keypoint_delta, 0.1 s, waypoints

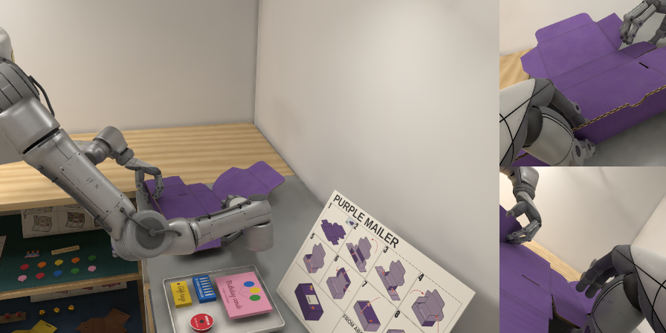R -39 778 1273, -22 74 63, -23 -67 71, 50, tips 13 18 134, 25 83 136, 7 84 135, -11 84 131. L -298 787 1404, 14 93 -34, -93 1 -36, 0, tips 17 -42 133, 25 -55 134, 5 -56 133, -11 -56 130. Base. Camera 817, 1 43 91, 100 -3 0

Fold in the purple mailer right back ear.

R500494504499497503501503497t500500500i500501499m500499500r500500500 L510504477484512538484512538t504466483i496517491m500507498r500503499 B500500500
